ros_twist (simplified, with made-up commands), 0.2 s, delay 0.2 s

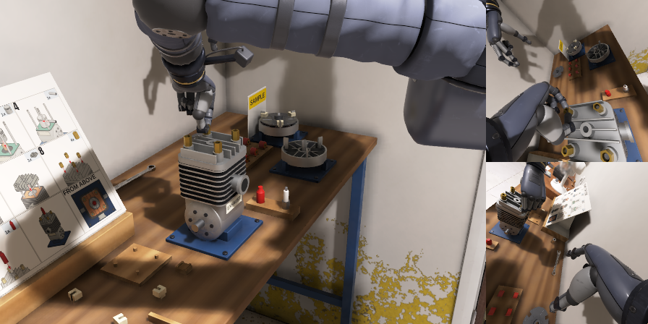R 601 -326 1092, 0 0 -100, 48 88 0, 96, tips 15 -12 123, 24 104 125, 7 106 125, -10 40 66, -21 39 59. L 495 -66 1001, 0 0 -100, -15 99 0, 1, tips 18 -34 106, 19 -57 109, 6 -43 67, -9 -40 60, -21 -40 54. Base. Camera 175 841 1380, 24 -88 -42, -97 -25 -1

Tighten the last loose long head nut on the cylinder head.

right_twist: {linear: {x: 0.000, y: 0.000, z: 0.000}, angular: {x: 0.00, y: 0.00, z: 0.00}}
right_gripper: {position: 0.096}
right_thumb: {thumb_x: 0.000, thumb_y: 0.000, thumb_z: 0.000}
right_index: {index_x: 0.000, index_y: 0.000, index_z: 0.000}
right_middle: {middle_x: 0.000, middle_y: 0.000, middle_z: 0.000}
right_ring: {ring_x: 0.000, ring_y: 0.000, ring_z: 0.000}
right_little: {little_x: 0.000, little_y: 0.000, little_z: 0.000}
left_twist: {linear: {x: -0.001, y: -0.002, z: 0.000}, angular: {x: 0.00, y: 0.00, z: -0.74}}
left_gripper: {position: 0.000}
left_thumb: {thumb_x: 0.000, thumb_y: 0.000, thumb_z: 0.000}
left_index: {index_x: 0.000, index_y: 0.000, index_z: 0.000}
left_middle: {middle_x: 0.000, middle_y: 0.000, middle_z: 0.000}
left_ring: {ring_x: -0.002, ring_y: -0.004, ring_z: -0.007}
left_little: {little_x: 0.000, little_y: 0.000, little_z: 0.000}
cmd_vel: {linear: {x: 0.000, y: 0.000}, angular: {z: 0.00}}
